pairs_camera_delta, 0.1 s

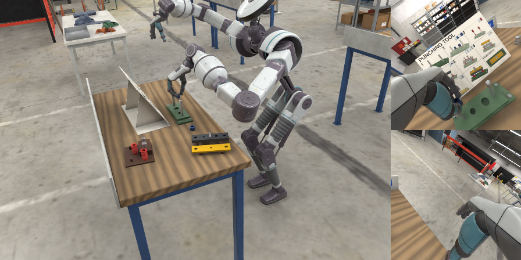R -255 -635 2164, 8 86 50, -64 -34 69, 119, tips 21 -14 152, 30 130 154, 6 130 155. L -97 -211 1785, 9 85 52, 96 -21 19, 12, tips 22 -43 153, 34 -75 155, 8 -74 154. Base. Camera 894, -8 -85 -52

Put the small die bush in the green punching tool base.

R: position x=+0 y=+1 z=+0 rotation rx=+0.1 ry=-0.1 rz=-0.1 thumb thumb_x=+0 thumb_y=+0 thumb_z=+0 index index_x=+0 index_y=+0 index_z=+0 middle middle_x=+0 middle_y=+0 middle_z=+0 | L: position x=+1 y=+19 z=+18 rotation rx=-0.2 ry=-1.5 rz=-0.8 grip=-11 thumb thumb_x=+2 thumb_y=-13 thumb_z=-4 index index_x=-2 index_y=+8 index_z=-3 middle middle_x=+0 middle_y=+4 middle_z=-2 | base forward=+0 left=+0 turn_left=+0.0
